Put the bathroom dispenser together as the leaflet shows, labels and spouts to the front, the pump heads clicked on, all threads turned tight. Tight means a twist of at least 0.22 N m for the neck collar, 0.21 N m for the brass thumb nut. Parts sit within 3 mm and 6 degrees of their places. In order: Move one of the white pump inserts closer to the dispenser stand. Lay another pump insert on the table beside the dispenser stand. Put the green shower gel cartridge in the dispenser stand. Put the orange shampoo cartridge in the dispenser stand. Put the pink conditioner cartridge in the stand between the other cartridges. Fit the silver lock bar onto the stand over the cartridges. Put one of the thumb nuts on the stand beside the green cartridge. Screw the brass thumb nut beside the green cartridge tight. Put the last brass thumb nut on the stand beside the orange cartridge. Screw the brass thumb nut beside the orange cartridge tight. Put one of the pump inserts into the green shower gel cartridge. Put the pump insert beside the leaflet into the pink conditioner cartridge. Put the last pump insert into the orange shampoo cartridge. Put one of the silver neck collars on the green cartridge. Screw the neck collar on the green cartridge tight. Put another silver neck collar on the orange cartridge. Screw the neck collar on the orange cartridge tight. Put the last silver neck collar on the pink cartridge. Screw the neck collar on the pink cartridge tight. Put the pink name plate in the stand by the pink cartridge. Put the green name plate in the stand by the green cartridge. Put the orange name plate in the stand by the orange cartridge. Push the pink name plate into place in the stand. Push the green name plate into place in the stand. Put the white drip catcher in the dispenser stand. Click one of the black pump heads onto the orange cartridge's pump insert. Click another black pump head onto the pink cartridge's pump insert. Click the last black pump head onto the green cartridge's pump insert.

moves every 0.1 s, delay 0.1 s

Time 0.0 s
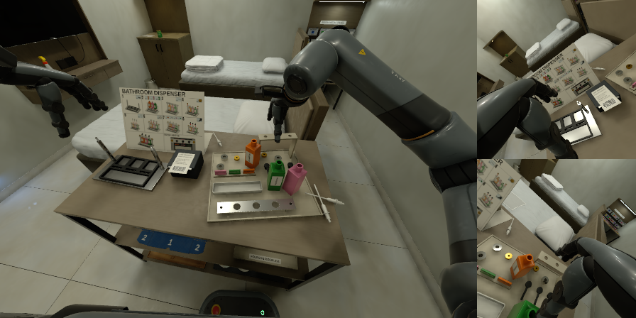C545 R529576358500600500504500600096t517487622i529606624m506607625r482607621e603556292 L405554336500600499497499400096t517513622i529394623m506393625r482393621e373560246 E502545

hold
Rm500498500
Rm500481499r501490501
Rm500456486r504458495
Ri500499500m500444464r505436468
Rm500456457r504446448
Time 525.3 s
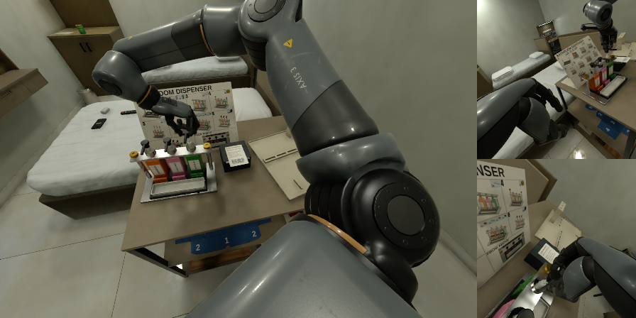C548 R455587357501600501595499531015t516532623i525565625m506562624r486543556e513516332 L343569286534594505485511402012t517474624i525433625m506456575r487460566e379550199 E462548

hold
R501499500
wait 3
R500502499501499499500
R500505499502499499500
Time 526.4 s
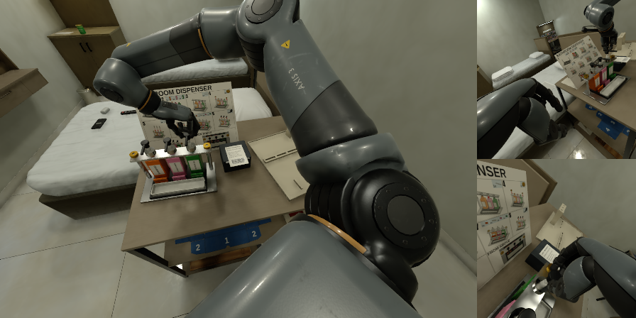C548 R455589357502600504594496533015t516532623i525565625m506562624r486543556e512516331 L343569286534594505485511402012t517474624i525433625m506456575r487460566e379550199 E462548

hold
Rt507535484i498478492
hold
hold
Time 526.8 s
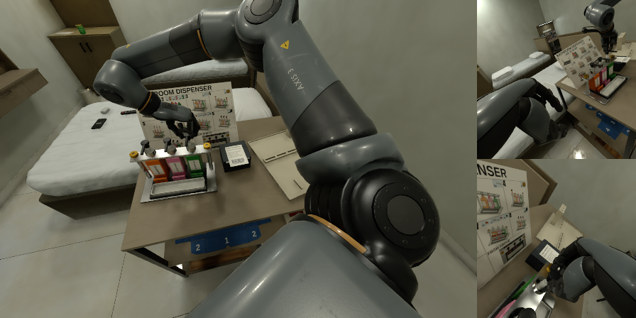C548 R455590357503600505594496533015t517532623i525565625m506562624r486543556e512516331 L343569286534594505485511402012t517474624i525433625m506456575r487460566e379550199 E462548

R500501500
R499504500
R499507500
R500508500
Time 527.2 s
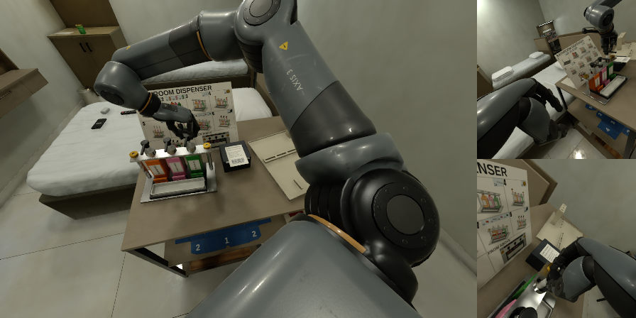C548 R455591357503600505594496533015t518531623i525565625m506561624r486543556e512517331 L342569286534594505485511402012t517474624i525433625m506456575r487460566e379550199 E462548

R501509500
R500512500
R500515501
R500517501
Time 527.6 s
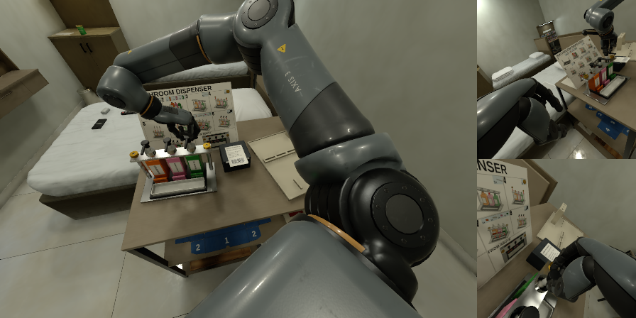C548 R455592357502600505594496533015t519531623i525565625m506561624r486543556e511518332 L342569287534594506485511402012t517474624i525433625m506456575r487460566e378550199 E462548

Rt503536482i498479492
hold
R500512501
hold
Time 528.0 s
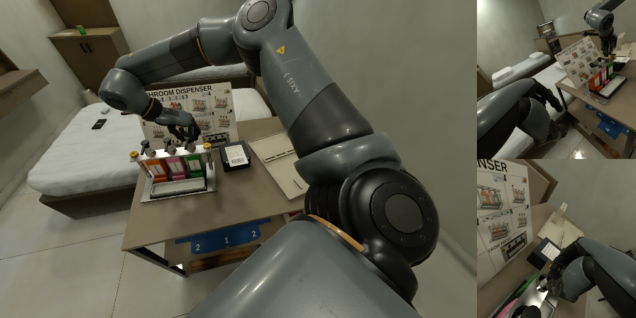C548 R455594357502600505594496533015t519532623i525566625m506562624r486543556e511518333 L342569287534594506485511402012t517474624i525433625m506456575r487460566e378550199 E462548

hold
R500508501
R500503501
R500499501
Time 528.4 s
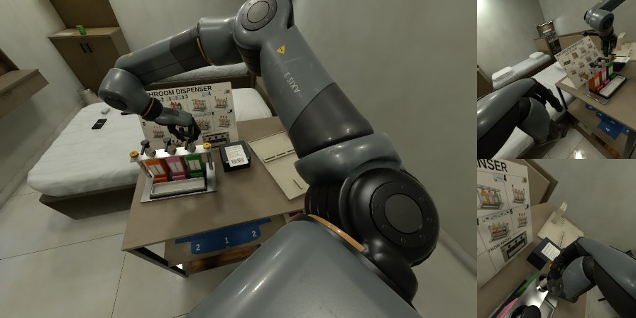C548 R455593357502600505594496533015t519532623i525566625m506562624r486543556e511518333 L342569287534594506485511402012t517474624i525433625m506456575r487460566e378550199 E462548

R500496501
R500496500
hold
hold
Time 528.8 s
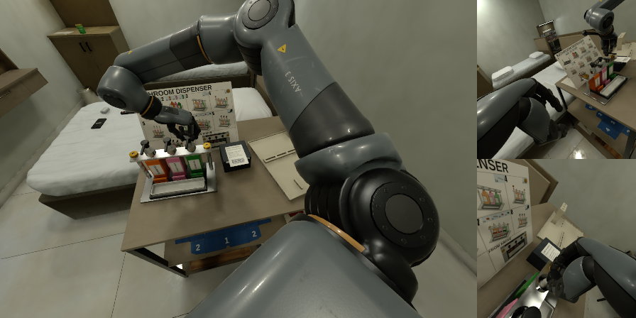C548 R455593356503600504594496533015t518532623i525566625m506562624r486543556e512518332 L343569286534594505485511402012t517474624i525433625m506456575r487460566e379549198 E462548

R500499499501497500500
R500500499500494500500
R501499499500496500500
R501499500
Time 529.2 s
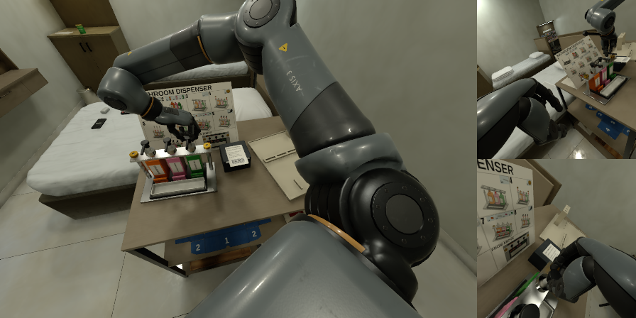C548 R455593357503600505592496538015t518532623i525566625m506562624r486543556e512517332 L343569286534594505485511402012t517474624i525433625m506456575r487460566e379550199 E462548

hold
hold
hold
R501499500500497500500
R501499500500495500500
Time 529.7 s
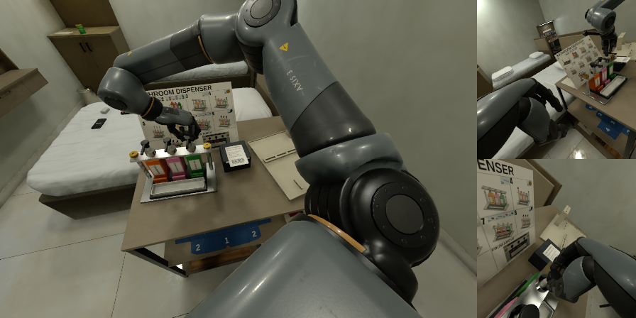C548 R455593357502600505592496538015t518532623i525566625m506562624r486543556e512517332 L343569286534594505485511402012t517474624i525433625m506456575r487460566e379550199 E462548

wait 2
Rt504527489i499484495m500487494
Rt501510497i500494498m500495498
Rt500499500i500501500m500501500
Ri500501500
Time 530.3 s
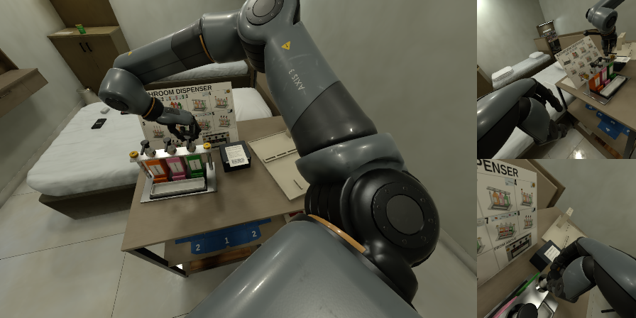C548 R455593357502600505591496542017t518531623i525566625m506563624r486543556e513517332 L343569286534594505485511402012t517474624i525433625m506456575r487460566e379550199 E462548

Rt500499500i500502500m500502500
Rt500499500i500502500m500502500
Rt499494500i500505500m500506500r500499502
Rt499487500i501509500m500512500r500499505
Rt499484500i501513499m500515499r500499505
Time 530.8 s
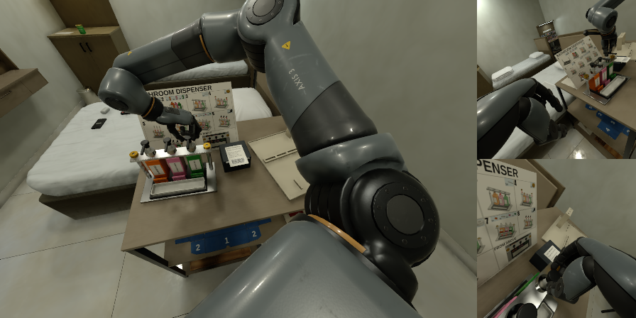C548 R455593357502600505591496542023t518528623i526570625m506566625r486543557e513517332 L343569286534594505485511402012t517474624i525433625m506456575r487460566e379550199 E462548

Rt500484500i501514499m500515499r500499505
Rt500489500i501508499m500510500r500499505
Ri500504500r500499505
Rr500499504
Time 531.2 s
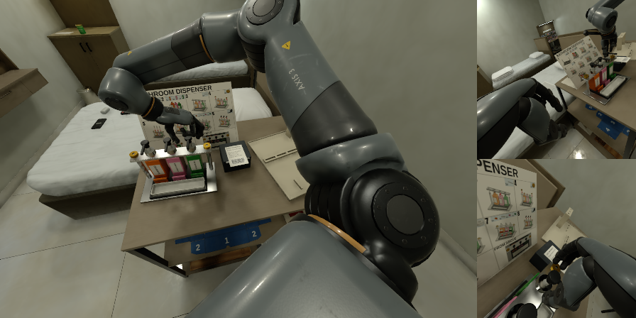C548 R455593357502600505591496542057t517511623i527585624m506583624r487541563e513517332 L343569286534594505485511402012t517474624i525433625m506456575r487460566e379550199 E462548

hold
hold
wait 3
R501498500
R501491500
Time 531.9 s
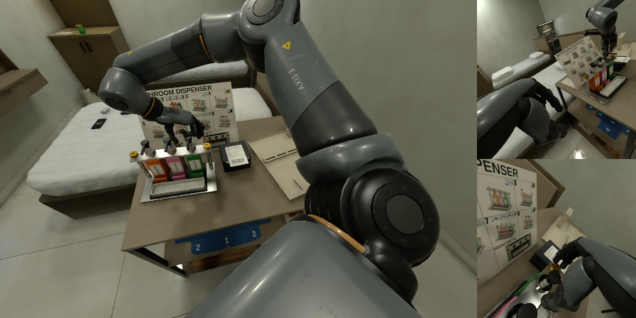C548 R455593357502600505591496542061t517508623i527585625m506585625r487540567e513517332 L343569286534594505485511402012t517474624i525433625m506456575r487460566e379550199 E462548

R502482501
R506476504
R511474507
R515475511
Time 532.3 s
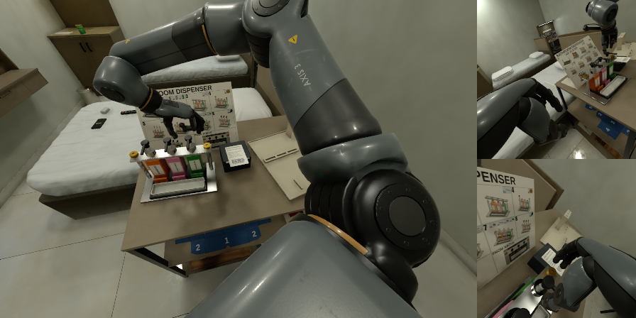C548 R457586358502600505591496542061t517508623i527585625m506585625r487540567e516514331 L343569286534594505485511402012t517474624i525433625m506456575r487460566e379550199 E462548

R519477514e518488498
R517481513
R512486510
R506493505
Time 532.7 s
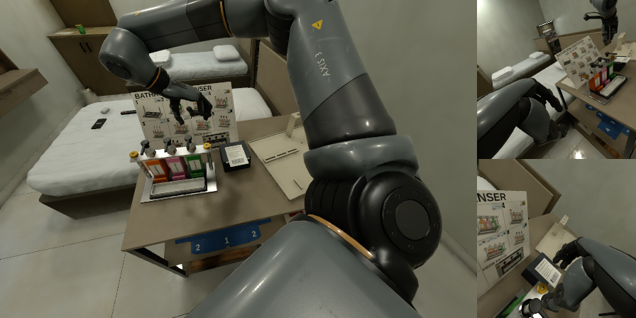C548 R464576363502600505591496542061t517508623i527585625m506585625r487540567e523509331 L342569286534594505485511402012t517474624i525433625m506456575r487460566e378550199 E462548

R502498502
hold
hold
hold
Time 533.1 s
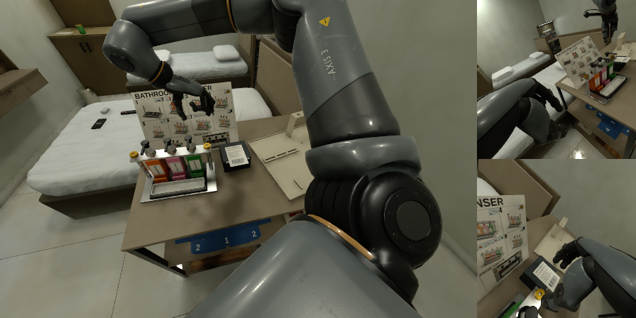C548 R465574364502600505591496542061t517508623i527585625m506585625r487540567e525508331 L343569286534594505485511402012t517474624i525433625m506456575r487460566e379550199 E462548

hold
hold
hold
hold
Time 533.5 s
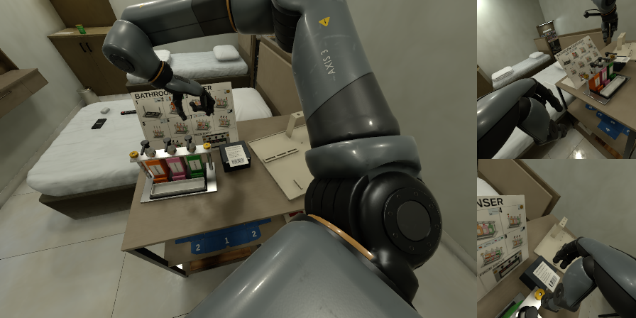C548 R465574364502600505591496542061t517508623i527585625m506585625r487540567e525508331 L343569286534594505485511402012t517474624i525433625m506456575r487460566e379550199 E462548

hold
hold
hold
hold
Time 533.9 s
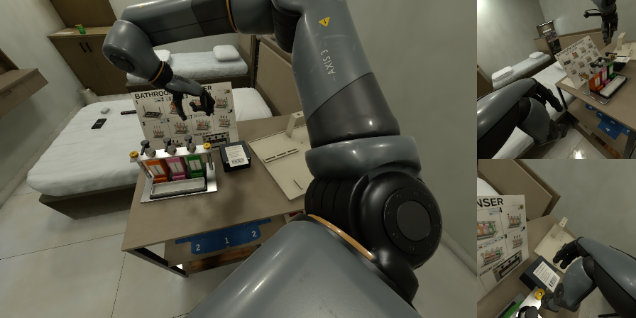C548 R465574364502600505591496542061t517508623i527585625m506585625r487540567e525509331 L343569286534594505485511402012t517474624i525433625m506456575r487460566e379550199 E462548

done
